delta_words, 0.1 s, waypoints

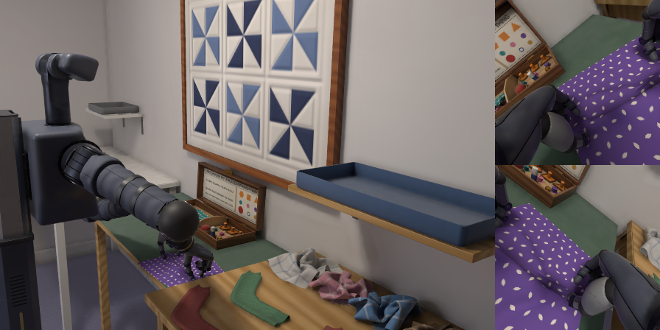R -155 691 1397, -7 99 8, 79 1 61, 9, tips 15 31 123, 15 65 125, 7 44 70, -9 40 63, -21 39 56. L -260 690 1552, 4 99 -10, -89 -2 -45, 20, tips 15 -22 125, 15 -71 125, 6 -43 74, -9 -40 66, -21 -39 60. Base. Camera 705, 0 23 97, 100 -1 0

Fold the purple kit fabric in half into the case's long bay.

R left 3 down 3 near 3 tipaway 0 close 1t500500500i500499500m500500499r500500499l500500499 L left 1 down 5 ccw 1 close 20t501483496i502515497m500500497r500500498l500500498 B500500500
